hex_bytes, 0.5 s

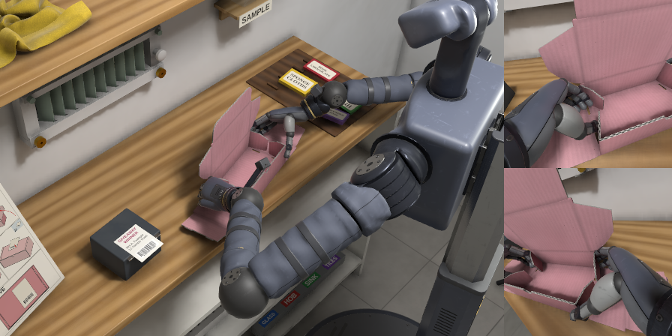R 103 1368 1463, -38 62 -69, -88 0 48, 96, tips 14 -11 122, 21 114 119, 4 112 124, -12 104 121, -27 102 104. L -6 1382 1292, 17 85 50, 87 11 -47, 29, tips 15 -25 124, 21 -68 125, 4 -69 125, -12 -69 122, -28 -72 110. Base. Camera 2268, 3 70 71, 100 -5 0

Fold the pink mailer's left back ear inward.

8008008008008008000187F77527DC7FE81E7F380585A7FB8008008008008008008907D67FF804805806AE480080080080D8057FE8008008007F57F37F9800800800800800800
